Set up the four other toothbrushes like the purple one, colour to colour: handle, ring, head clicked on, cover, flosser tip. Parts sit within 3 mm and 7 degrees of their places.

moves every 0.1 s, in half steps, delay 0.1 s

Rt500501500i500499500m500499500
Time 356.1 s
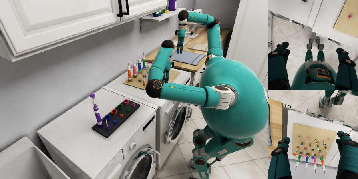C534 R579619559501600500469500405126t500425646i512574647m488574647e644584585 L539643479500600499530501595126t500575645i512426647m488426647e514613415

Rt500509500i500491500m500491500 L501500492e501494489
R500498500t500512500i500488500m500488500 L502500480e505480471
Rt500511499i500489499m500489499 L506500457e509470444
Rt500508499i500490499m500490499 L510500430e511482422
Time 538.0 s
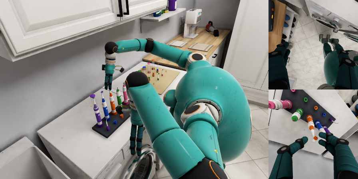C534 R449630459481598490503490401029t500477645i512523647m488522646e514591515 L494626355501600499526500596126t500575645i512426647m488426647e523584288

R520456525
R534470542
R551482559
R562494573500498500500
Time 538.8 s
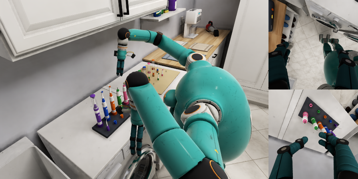C534 R467622482480598490504491400029t500477645i512523647m488522646e533589535 L494626355501600499526500596126t500575645i512426647m488426647e523584288

R564526576503496500500
R563530578504496502500
R563534578504496502500
R564534576506496501500
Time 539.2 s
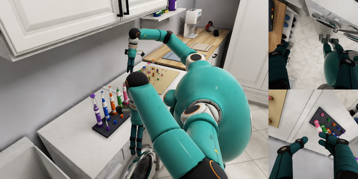C534 R483629501479597492506493400029t500477645i512523647m488522646e559592549 L494626355501600499526500596126t500575645i512426647m488426647e523584288

R564534576506496501500
R563534578504496502500
R563532578504498502500
R564530576504498502500
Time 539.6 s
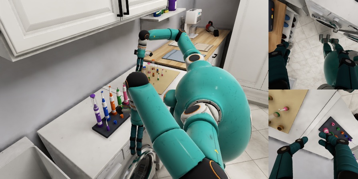C534 R495636516478597494509496401029t500477645i512523647m488522646e576591551 L494626355501600499526500596126t500575645i512426647m488426647e523584288

R566530578504496502500
R563530578504496502500
R563530578504498502500e578480473
R563532578e567484472
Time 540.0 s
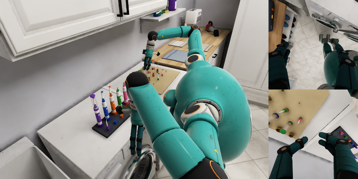C534 R511644536476597496512498401029t500477645i512523647m488522646e603585546 L494626355501600499526500596126t500575645i512426647m488426647e523584288

R562534576503500500500
R563538578
R559542576503500500500
R558548574
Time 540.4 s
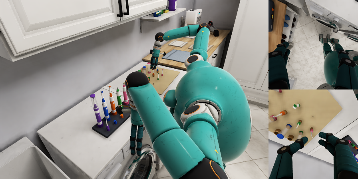C534 R525652553476597496512499401029t500477645i512523647m488522646e613581540 L494626355501600499526500596126t500575645i512426647m488426647e523584288

R550554562
R537556549
R522550531502500499500
R510540512
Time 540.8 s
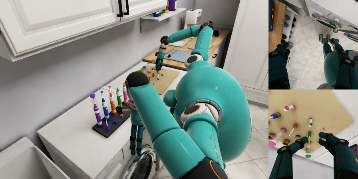C534 R535664565476597496512499401029t500477645i512523647m488522646e614581539 L494626355501600499526500596126t500575645i512426647m488426647e523584288

R504526505
R500514500
R500506500
R500504500
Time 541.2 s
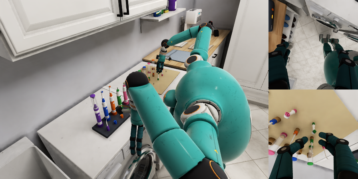C534 R535669566476597497512500401029t500477645i512523647m488522646e613582540 L494626355501600499526500596126t500575645i512426647m488426647e523584288

hold
R499502498
hold
hold
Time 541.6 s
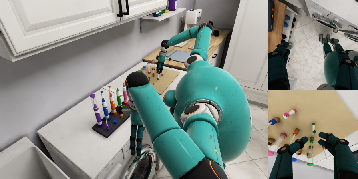C534 R535670566476597497512500401029t500477645i512523647m488522646e613582540 L494626355501600499526500596126t500575645i512426647m488426647e523584288

hold
R499510498
R499522498
R499540498
